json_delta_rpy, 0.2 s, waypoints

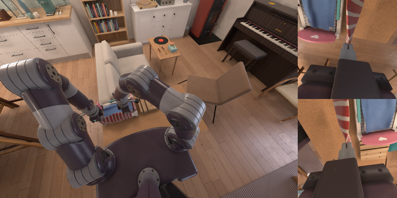R 356 37 251, -2 0 -100, 100 1 -2, 2. L 355 230 251, 4 5 -100, -100 0 -4, 2. Base. Camera 8 -19 942, 50 -16 -85, -30 -95 0

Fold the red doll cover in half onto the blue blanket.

{"right": {"position": {"x": 0.0, "y": -0.1, "z": 0.0}, "grip": 0.01}, "left": {"position": {"x": 0.4, "y": -0.5, "z": 0.1}}, "base": {"forward": 0.1, "left": 0.2, "turn_left": 0.0}}
